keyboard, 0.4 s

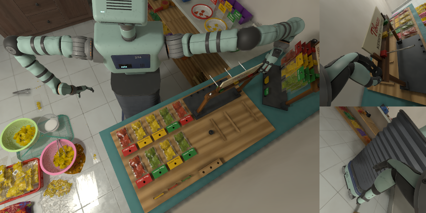R -496 1037 554, 0 100 -1, 82 1 57, 81, tips 13 -10 103, 18 89 104, 3 90 105. L 574 666 533, 0 100 0, 37 0 93, 25, tips 13 -22 104, 18 -61 105, 3 -57 104. Base. Camera 1749, 4 91 41, 100 -4 0

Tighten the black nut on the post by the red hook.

L> a1 w1 q47 z5 thumb 0 2 0 index -1 -1 0 middle 0 -1 0
